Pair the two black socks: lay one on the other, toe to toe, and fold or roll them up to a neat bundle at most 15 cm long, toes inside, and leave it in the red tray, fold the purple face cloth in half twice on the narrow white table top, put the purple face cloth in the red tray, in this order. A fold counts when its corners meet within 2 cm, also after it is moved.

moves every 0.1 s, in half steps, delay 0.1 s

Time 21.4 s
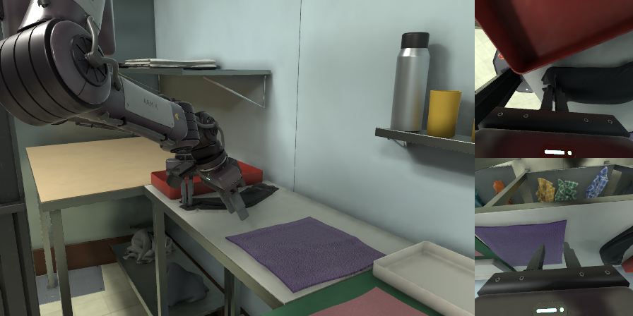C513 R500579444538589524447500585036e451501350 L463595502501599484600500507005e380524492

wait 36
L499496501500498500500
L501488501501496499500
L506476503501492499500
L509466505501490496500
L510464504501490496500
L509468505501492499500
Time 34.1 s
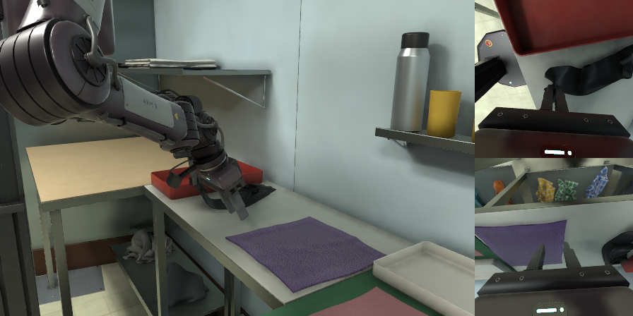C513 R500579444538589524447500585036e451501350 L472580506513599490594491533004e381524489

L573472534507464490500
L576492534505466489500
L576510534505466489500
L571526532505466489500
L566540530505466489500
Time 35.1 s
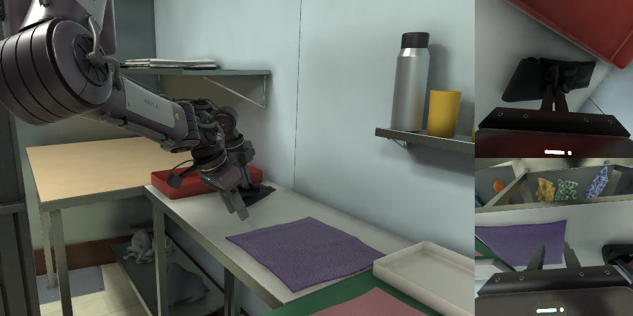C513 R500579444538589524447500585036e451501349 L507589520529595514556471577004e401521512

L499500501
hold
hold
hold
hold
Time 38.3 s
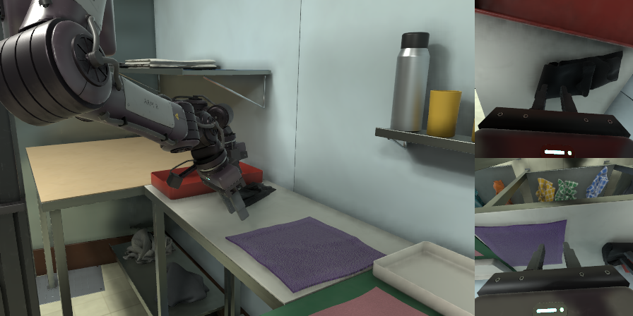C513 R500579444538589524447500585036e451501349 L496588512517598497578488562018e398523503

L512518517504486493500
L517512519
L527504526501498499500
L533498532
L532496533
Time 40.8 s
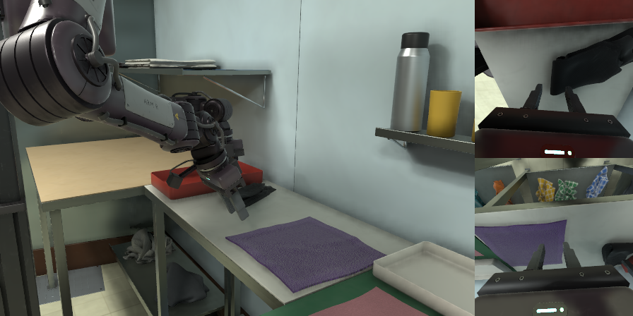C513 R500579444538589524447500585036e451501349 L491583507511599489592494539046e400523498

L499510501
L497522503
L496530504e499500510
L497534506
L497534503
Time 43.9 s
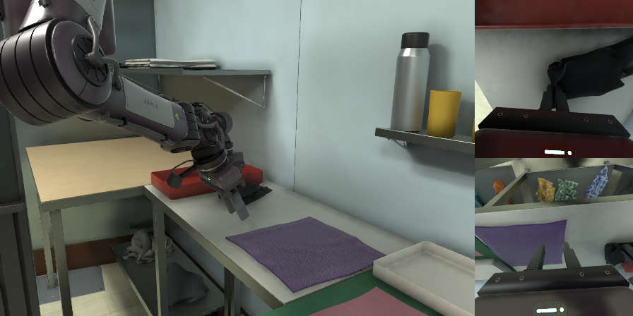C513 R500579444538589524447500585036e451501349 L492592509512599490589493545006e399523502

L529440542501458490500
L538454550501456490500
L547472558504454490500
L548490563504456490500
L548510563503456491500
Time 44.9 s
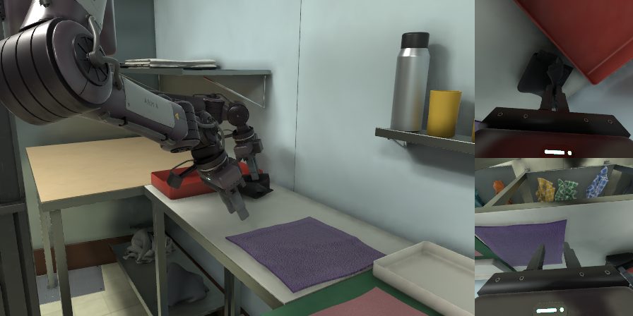C513 R500579444538589524447500585036e451501349 L515586536528595513527479594006e411518511

L504508507500492497500
hold
hold
hold
hold
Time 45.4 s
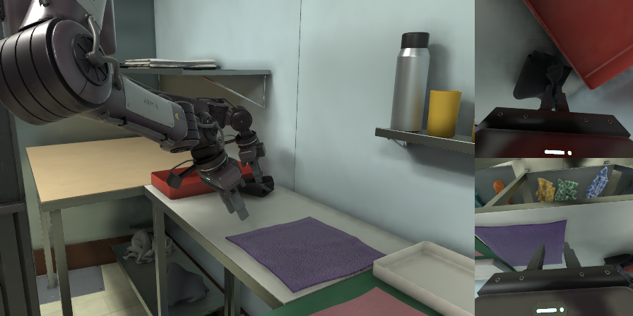C513 R500579444538589524447500585036e451501349 L517589538529594515520478596006e414517512

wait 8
L497498500500500500518
hold
hold
hold
hold
L497496503
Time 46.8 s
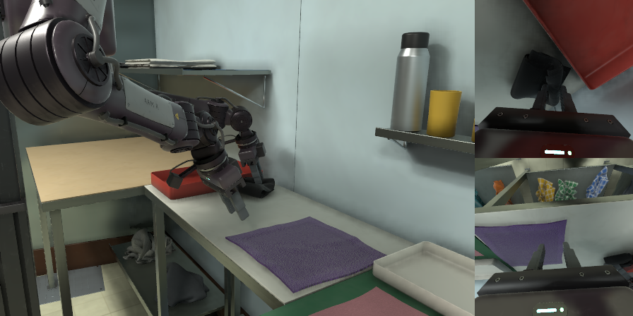C513 R500579444538589524447500585036e451501349 L516589538529595515520479596024e414517512

L506490511504500496500
L513482518510500493536
L507462510513504490500
L494448497514510491500
L481458479507520498500
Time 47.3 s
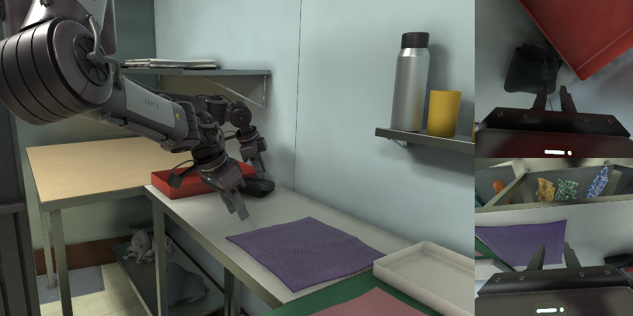C513 R500579444538589524447500585036e451501349 L518583540535591521521470593024e412517513

L472474468500528508500
L469486462496534513500
L468494461495534514500
L469500462495532514500
L474504467496528513500
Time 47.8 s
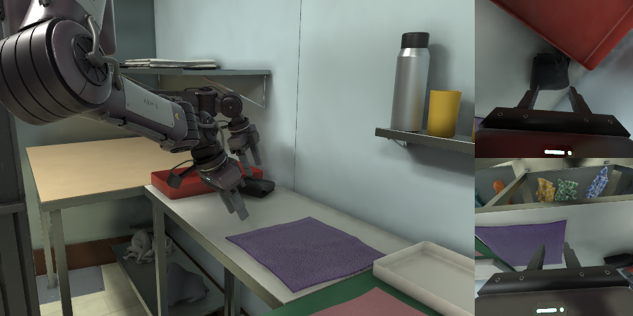C513 R500579444538589524447500585036e451501349 L511578531531594511549474583060e405520512

L483506478497520509500
L488508489499512504500
L493506496
hold
hold
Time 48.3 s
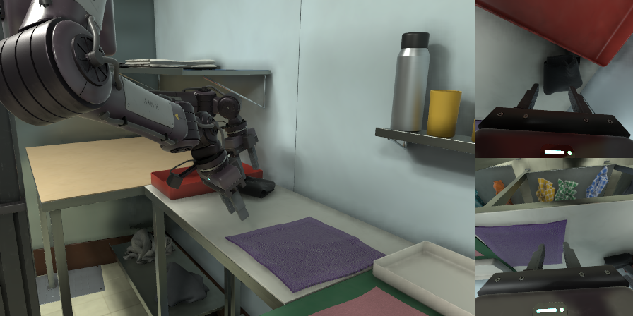C513 R500579444538589524447500585036e451501349 L508580526527596506561479576060e404521509

hold
L492510500500498500500
L484524499500496500500
L480536500500492500500
L480544500500492500500
L483546500499494499500
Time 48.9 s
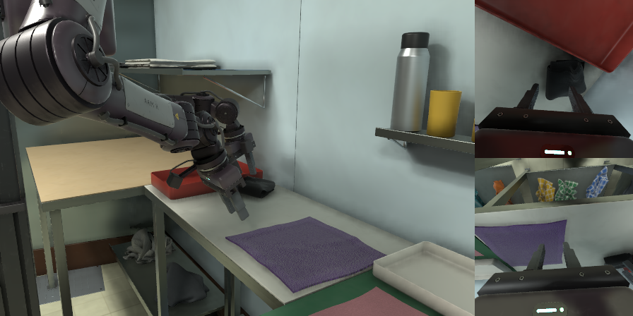C513 R500579444538589524447500585036e451501349 L505585526526596507558479578060e402521510

L487540499499496499500
L492528500
L497518500
L497508500
hold
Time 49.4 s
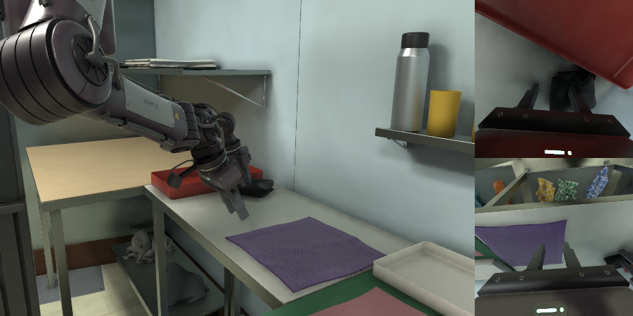C513 R500579444538589524447500585036e451501349 L503594526526596507556479580060e401521510

hold
L497502500500500500460
L497502500499500501460
L496502502499500501460
hold
hold
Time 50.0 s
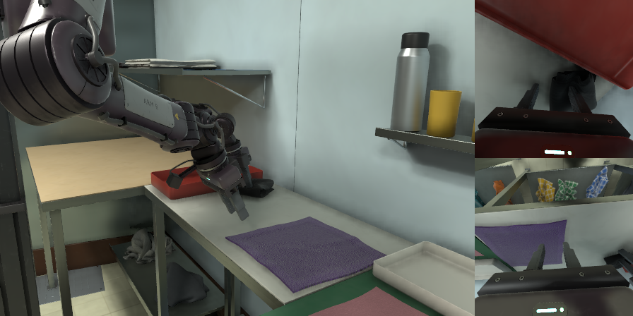C513 R500579444538589524447500585036e451501349 L503594526526596507556479580060e401521510

L496502499500500500460
L496504499499500501463
hold
L494508500
hold
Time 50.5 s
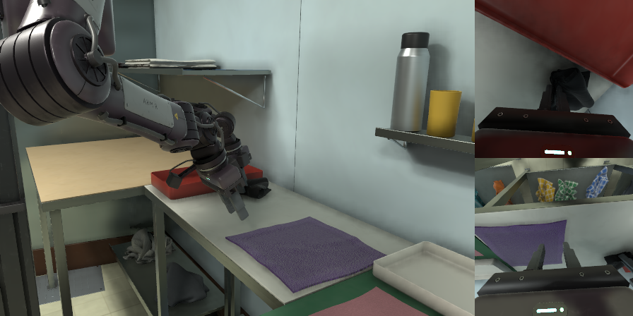C513 R500579444538589524447500585036e451501349 L504593526527596507556479580008e401521510

hold
hold
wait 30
L494494503508502497500
L494474503517506491500
L497446503528510482500e453500535
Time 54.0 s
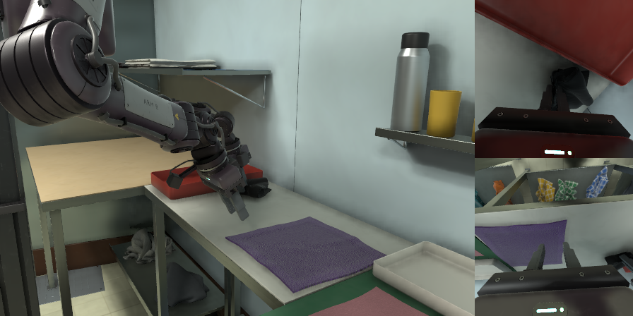C513 R500579444538589524447500585036e451501350 L503592526529595511556474579007e400521511

L497420503538512475500
L494410500540514472500
L493410502542516471500
L490414510543516472500
L485420522543514472500
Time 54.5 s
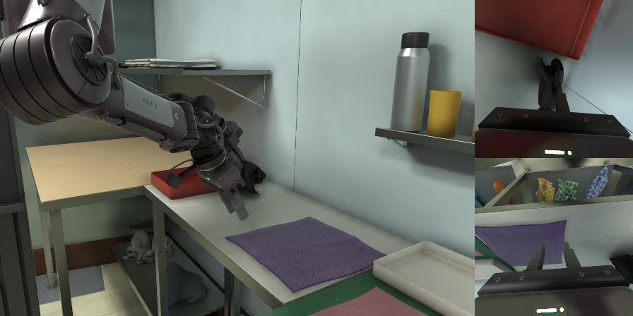C513 R500579444538589524447500585036e451501349 L502570527553576537554436555007e388516531

L478430540540512472500
L472444559536512477500
L473466580522506485500
L478490595508502494500e456462538
L487508601e458464532
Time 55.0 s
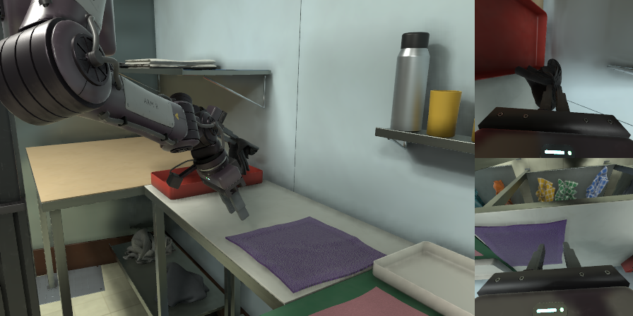C513 R500579444538589524447500585036e451501349 L496556543569552550543414528007e386502551

L494520599
L496540582
L499554562
L499546533
L499530510
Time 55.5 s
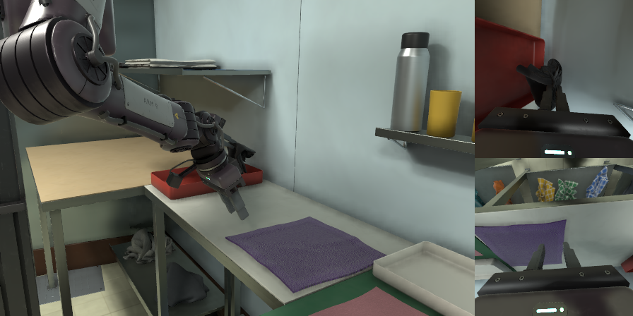C513 R500579444538589524447500585036e451501349 L495566566570551550543414528007e379497555

L497514500
L497504497
hold
hold
hold
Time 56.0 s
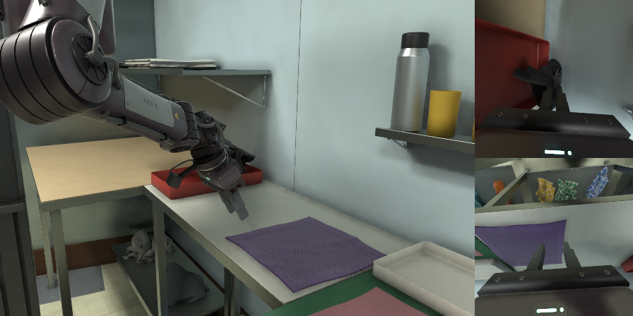C513 R500579444538589524447500585036e451501349 L495569566570551550543414528007e380498554

hold
L500496497
hold
hold
L500498500
hold
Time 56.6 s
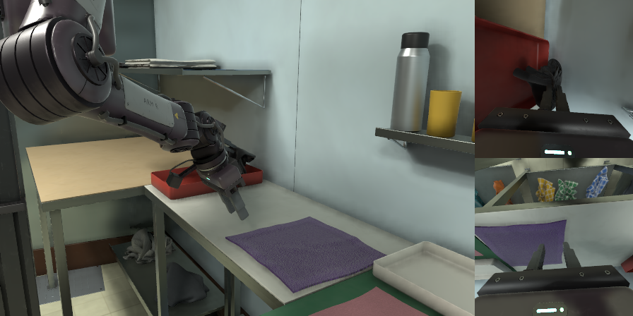C513 R500579444538589524447500585036e451501349 L495569566570551550544414528007e380498554

hold
hold
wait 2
L494508497499500504500
L490522493495500509500
L486538489489500514500
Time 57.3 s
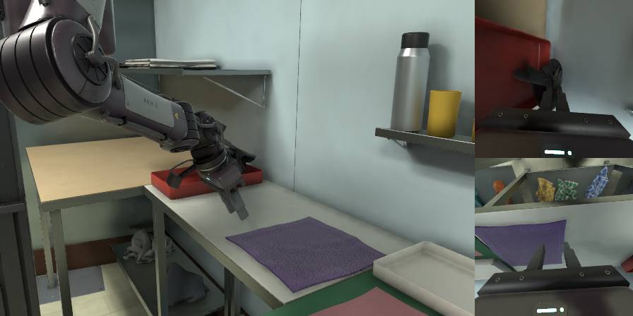C513 R500579444538589524447500585036e451501349 L495571566568554550546416529007e380498554

L478548485486500520500
L471550481486500523500
L467550479485500524500
L466546481485500524500
L468538481488500521500
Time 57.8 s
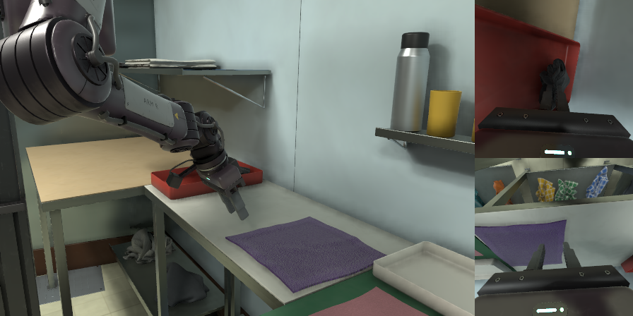C513 R500579444538589524447500585036e451501349 L488584562556572541561431539007e380500553

L477526484492502514500
L486514489495502509528
L491506495496500504500
L497500497
hold
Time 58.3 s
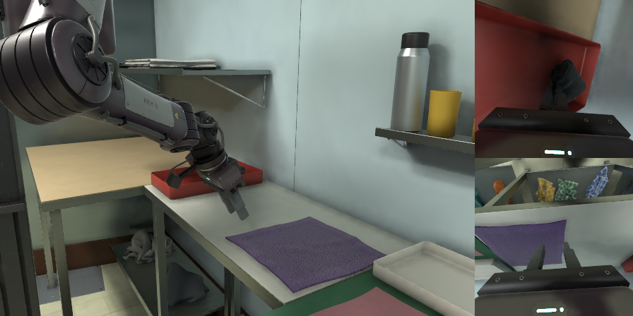C513 R500579444538589524447500585036e451501349 L484589559548580536567440543007e379501552

hold
hold
hold
hold
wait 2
R496498496496490502500 L493488496
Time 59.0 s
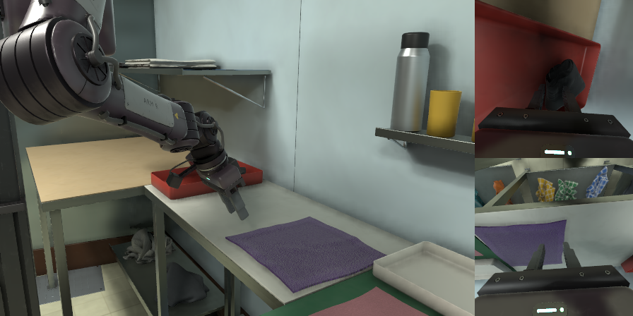C513 R500579444538589524447500585036e451501349 L484589559548580536567440543035e379501552

R491496492493476504500 L484478490
R486496489489460506500 L473468485500500503500
R481496485485448507500 L464458480499500504500
R481498482483442509500 L459454480
R481498482482440510500 L454456481499500501500
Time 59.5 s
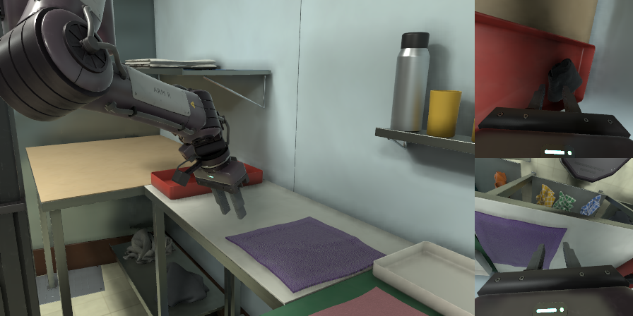C513 R497578442525593526421504561036e452500348 L477581555547581536568441543035e374498554

R481502482482440510500 L450462483497500503500e465466516
R481504482482442510500 L452464484
R484508485483444509500 L452468484499500501500
R486512489486450509500 L454472487499500501500
R491514492489464506500 L466480492500500503500
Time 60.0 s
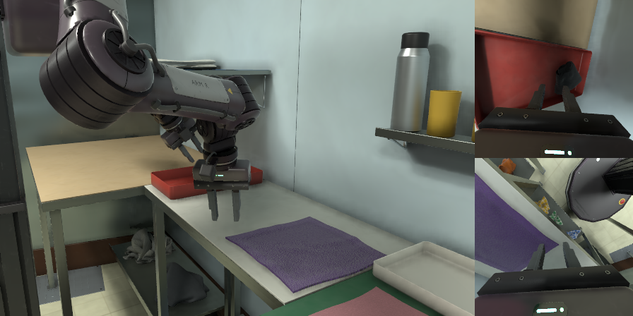C513 R493579437504598518401502510036e462502353 L464571551545582535569443544035e363488558

R496510496493480504500 L477488495
R497504500497492503500
hold
R499500499 L499500499
hold
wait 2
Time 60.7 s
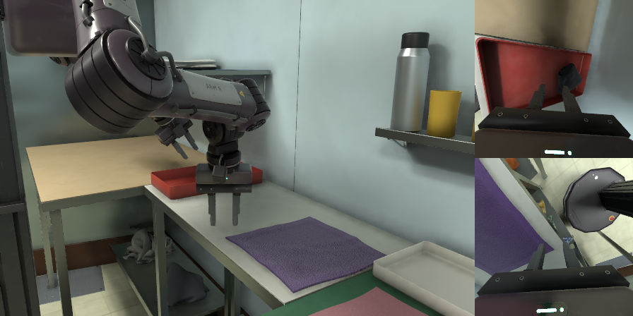C513 R492581437499599514400500496036e466504356 L460569550544583535570444544035e359484559

hold
R500500497
hold
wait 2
B500497501
B498488505
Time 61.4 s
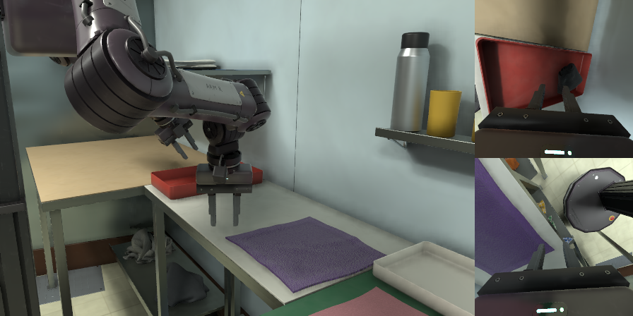C513 R492581437499599514400500496036e466504356 L460569550544583535570444544035e359484559

B496476511
L500496492500500500500 B495464516
B494454519
B493448522
R500500497 L503498497 B492445523
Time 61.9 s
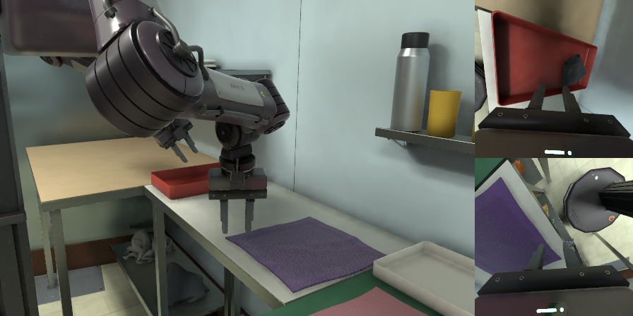C513 R500581425498599514400500491036e477504345 L462569536543583536567444548035e361485543

B492444524
B493447523
B494453521
B495461517
B496471512
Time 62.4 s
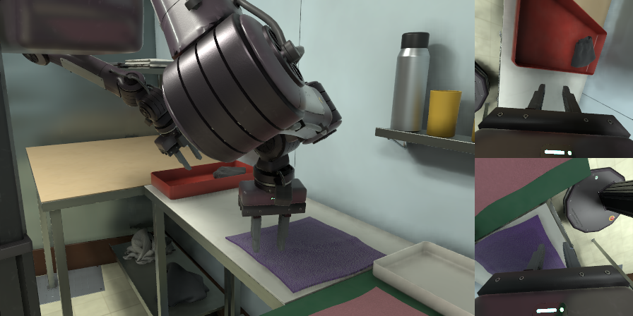C513 R515581407497599514402500482036e498504326 L467569515539583540563444554035e365484512

B497483507
hold
hold
hold
hold
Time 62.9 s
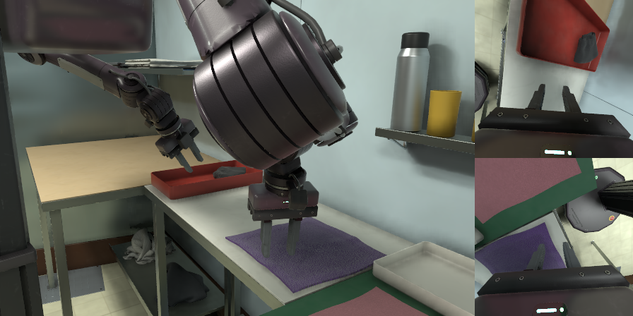C513 R517581404497599514402500480036e505504321 L468569511538583541562444555035e367484504

hold
hold
hold
hold
hold
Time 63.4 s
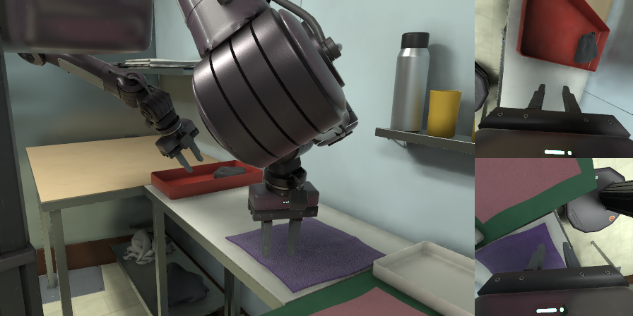C513 R518581404497599514402500480036e505504321 L468569511538583541562444555035e367484504

R500500500499498499504 L505502483497502503505
R504500498499494499500 L516504463494504506500
R508502497497492497500 L530508437490506510500
R513504495498488496500 L538512417486506514500
R513504498498486496500 L542514407485508516500
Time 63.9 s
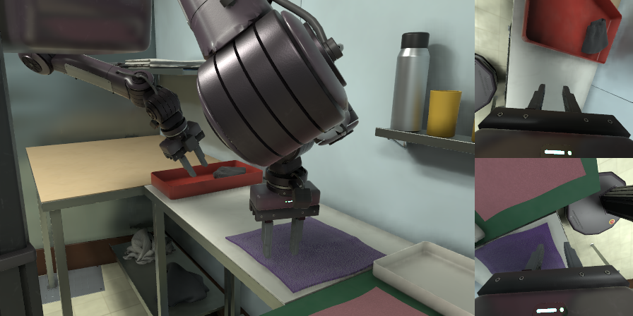C513 R519582404498599512403501476040e506504322 L473571501535587535567451556039e371490502

R511504497496486496500 L542516404485508516500
R511504497496488496500 L540516406485508516500
R510506498496488496500 L540518409485510516500
R510508498497486494500 L542520407485510516500
R507510498497486494500 L542522407485508516500
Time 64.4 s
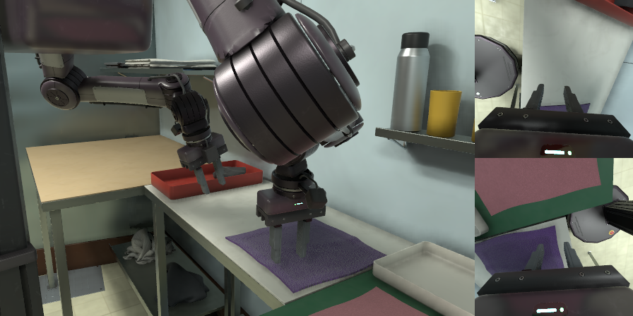C513 R522584404500600509407504463040e508504324 L486575475523595519578470556040e391512487

R506510497496486496500 L540522409485508516500
R504510498496488496500 L539526410483508515500
R503510500497488494500 L536532416485508513500
R499510501498488496500 L531534430489508512500
R499506501497494497500 L519530457493506507500
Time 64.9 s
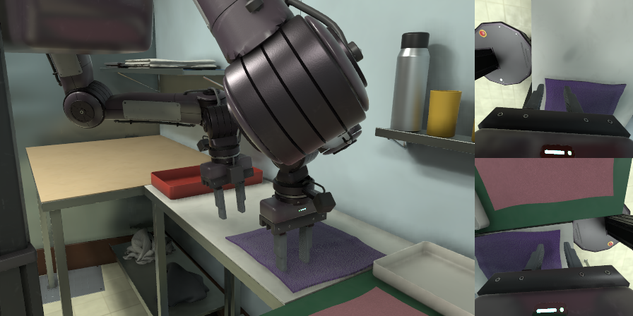C513 R524587403504600506413506451040e510504325 L497583450510599503585490552040e412520468

R497504500499498499500 L508524480496502502500
L501514493
hold
hold
L497498500500500500500
